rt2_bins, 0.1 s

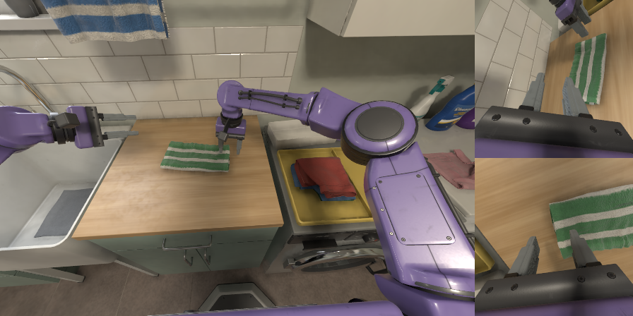R 578 0 122, 0 7 -100, 12 99 7, 53. L 534 274 275, 58 -71 -40, -57 0 -82, 33. Base. Head -3 48. Camera 129 -4 570, 67 -4 -74, -5 -100 0

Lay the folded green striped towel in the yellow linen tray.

0 131 131 121 132 128 129 112 128 128 128 128 128 128 167 128 128 128 128 128
